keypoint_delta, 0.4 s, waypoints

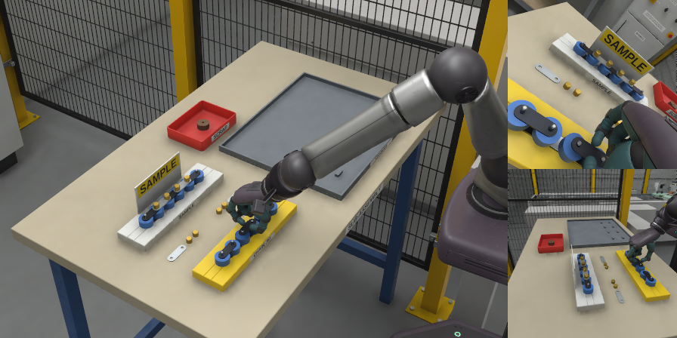R -12 1082 1130, 0 100 0, -82 0 57, 6, tips 18 32 106, 18 61 107, 6 45 63, -10 42 56, -22 41 51. Camera 1125, 0 63 78, 100 0 0

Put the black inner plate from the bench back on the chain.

R499506501496501503506501496t500507496i501494497m500499501r500500500l501499501
